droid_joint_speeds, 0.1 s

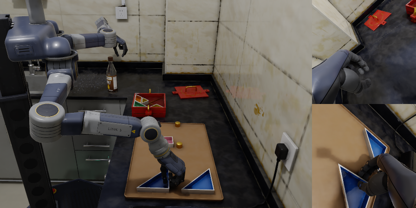R joints 102 79 -102 84 74 -53 14, 358 -574 25, -19 9 -98, 87 -44 -21, 9, tips 14 35 124, 24 59 125, 6 59 126, -10 40 66, -22 39 59. L joints 11 91 83 68 -51 -104 -97, 514 480 202, 0 0 -100, -90 43 0, 18, tips 15 -31 124, 23 -64 126, 6 -64 125, -10 -40 66, -21 -39 60. Torso joints 550. Base. Camera 26 -1188 684, 37 81 -45, 91 -41 0

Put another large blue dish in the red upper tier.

[0.00, 0.00, 0.00, 0.00, 0.00, 0.00, 0.00, 0.97, 0.010, 0.034, -0.003, 0.000, -0.050, 0.000, 0.000, -0.060, 0.000, 0.000, 0.000, 0.000, 0.000, 0.000, 0.000, 0.00, 0.00, 0.00, 0.00, 0.00, 0.00, 0.00, 0.81, 0.000, 0.000, 0.000, 0.000, 0.000, 0.000, 0.000, 0.000, 0.000, 0.000, 0.000, 0.000, 0.000, 0.000, 0.000, 0.000, 0.000, 0.000, 0.00]
